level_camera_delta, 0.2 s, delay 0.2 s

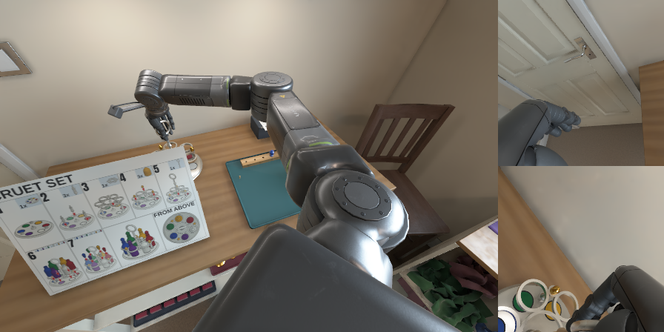R -296 432 541, 12 99 -1, -62 9 78, 2, tips 15 34 124, 21 47 125, 4 56 125, -12 48 121, -27 50 110. L -578 146 78, 0 100 0, 81 0 -59, 96, tips 15 12 123, 21 -106 124, 4 -106 125, -13 -107 122, -28 -104 102. Base. Head -54 46. Camera 604, 2 73 68, 100 -2 0

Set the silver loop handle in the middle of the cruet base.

R505482502501503512530t500484500i500525501m500515500r500525500l500522500 L500500500500500500500 B500500500
